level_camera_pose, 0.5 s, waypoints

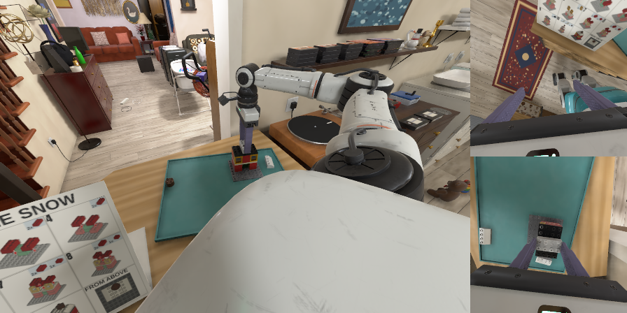R 39 406 554, 0 100 0, -21 0 98, 62. L -301 150 -210, 0 100 0, 50 0 87, 128. Base. Head -60 40. Camera 532, 0 65 76, 100 0 0
R510602389500600500479500598062 L425537197500600500550500587128 B500500500 E500500

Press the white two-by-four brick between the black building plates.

R510601389500600500480500598052 B499500500
